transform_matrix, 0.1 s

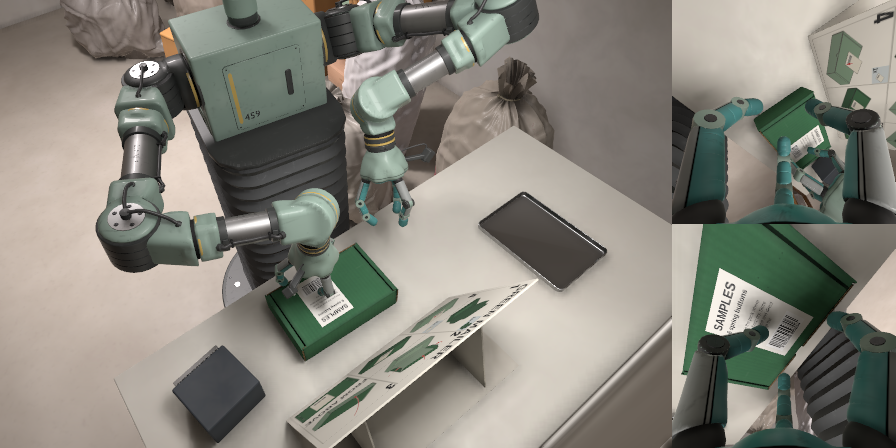R 436 -67 87, -14 -2 -99, -98 -12 14, 85, tips 0 -29 147, 53 31 147, -53 31 147. L 411 127 153, 42 -6 -91, 89 21 40, 56, tips 0 36 146, 31 -18 146, -32 -18 147. Base. Camera 960 -227 937, -58 24 -78, 44 89 -5
right matrix: 0.123 -0.982 -0.140 0.436 -0.992 -0.122 -0.020 -0.067 0.003 0.141 -0.990 0.087; gripper: 0.085; thumb: 0.000 -0.029 0.147; index: 0.053 0.031 0.147; middle: -0.053 0.031 0.147
left matrix: -0.170 0.893 0.417 0.411 0.975 0.214 -0.061 0.127 -0.144 0.396 -0.907 0.153; gripper: 0.056; thumb: 0.000 0.036 0.146; index: 0.031 -0.018 0.146; middle: -0.032 -0.018 0.147
base: 0.000 0.000 0.000

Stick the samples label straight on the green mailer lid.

right matrix: 0.124 -0.983 -0.139 0.476 -0.992 -0.122 -0.020 -0.061 0.003 0.140 -0.990 0.078; gripper: 0.086; index: 0.053 0.031 0.146; middle: -0.053 0.031 0.146
left matrix: -0.170 0.893 0.416 0.411 0.975 0.214 -0.061 0.127 -0.143 0.396 -0.907 0.153; thumb: 0.000 0.035 0.146; index: 0.031 -0.018 0.147; middle: -0.031 -0.018 0.147
